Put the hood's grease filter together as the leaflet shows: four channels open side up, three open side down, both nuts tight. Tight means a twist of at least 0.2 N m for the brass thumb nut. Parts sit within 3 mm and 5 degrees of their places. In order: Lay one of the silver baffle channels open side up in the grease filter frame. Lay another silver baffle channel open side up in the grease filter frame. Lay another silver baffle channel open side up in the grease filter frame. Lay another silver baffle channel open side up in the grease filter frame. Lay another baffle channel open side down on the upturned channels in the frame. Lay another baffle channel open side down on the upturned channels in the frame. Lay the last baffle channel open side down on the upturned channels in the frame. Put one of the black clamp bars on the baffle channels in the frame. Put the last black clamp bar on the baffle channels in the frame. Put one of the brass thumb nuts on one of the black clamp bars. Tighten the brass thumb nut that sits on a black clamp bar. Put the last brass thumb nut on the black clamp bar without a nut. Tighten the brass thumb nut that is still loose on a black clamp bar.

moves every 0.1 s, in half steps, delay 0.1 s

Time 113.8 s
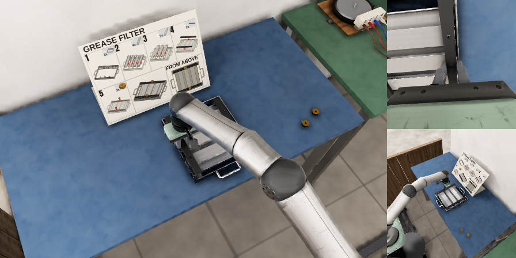C560 R500768392500600500411500454021e557685326

R500520500
R500512498
hold
hold
R500502500500500502515
R500502500500500500507
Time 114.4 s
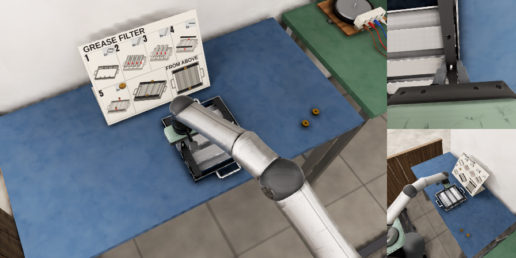C560 R500771392500600500411500454021e557686327

R500502500500500500500
hold
R500496500
R500482500
R504466502500500500505
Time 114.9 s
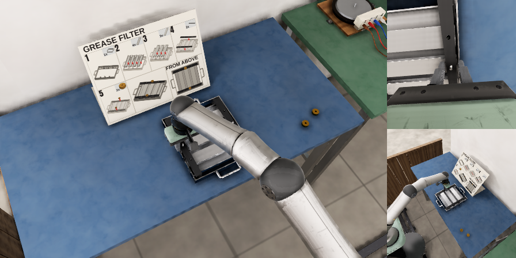C560 R500771392500600500411500454028e557686327

R531458509500492500500
R564462516500484500500
R589476523500478500500
R601492526500474500500
R607500528500474500500
